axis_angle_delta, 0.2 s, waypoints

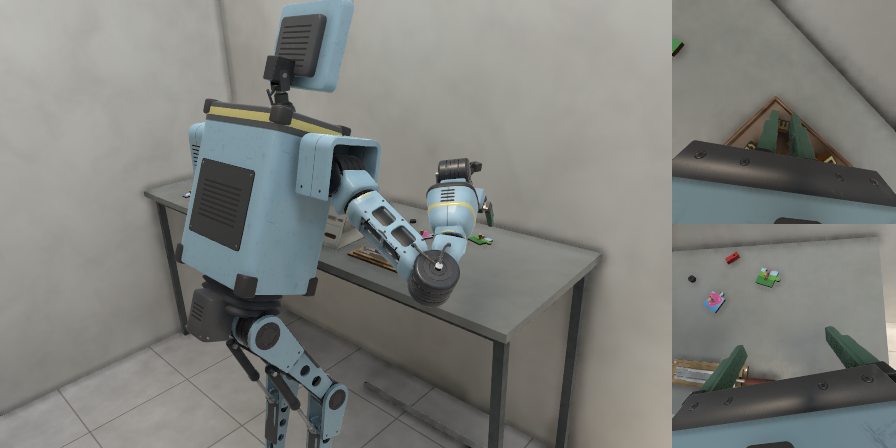R 399 -390 172, 58 16 -79, 27 -96 0, 110. L 596 644 34, 53 43 -73, 64 -76 1, 16. Base. Camera -771 -1125 701, 63 69 -36, 72 -69 -6

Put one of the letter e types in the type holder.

right position: 0.0 0.0 0.0
left position: 0.0 0.0 1.4; gripper: 0.8
base: 0.0 0.0 0.0
